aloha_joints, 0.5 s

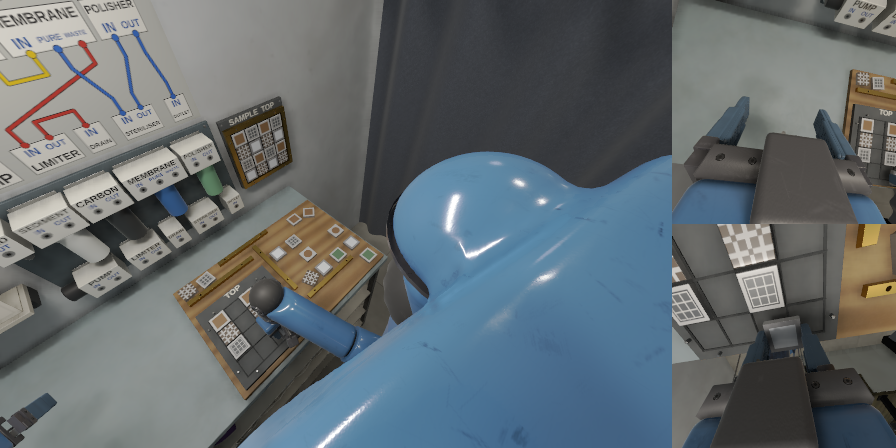R joints -20 -9 122 -1 -114 20, 347 -119 69, 0 -1 -100, -1 -100 1, 47. L joints 22 7 137 14 -109 -13, 491 330 267, 60 0 -80, 0 -100 0, 94. Torso joints 740. Base. Camera 82 -56 820, 43 -46 -77, -73 -68 0
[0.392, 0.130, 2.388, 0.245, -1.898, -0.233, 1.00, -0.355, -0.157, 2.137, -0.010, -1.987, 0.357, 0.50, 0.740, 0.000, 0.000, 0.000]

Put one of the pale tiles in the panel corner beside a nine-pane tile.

[0.391, 0.129, 2.389, 0.246, -1.899, -0.233, 1.00, -0.634, -0.009, 1.979, 0.002, -1.973, 0.641, 0.40, 0.740, 0.000, 0.000, 0.001]
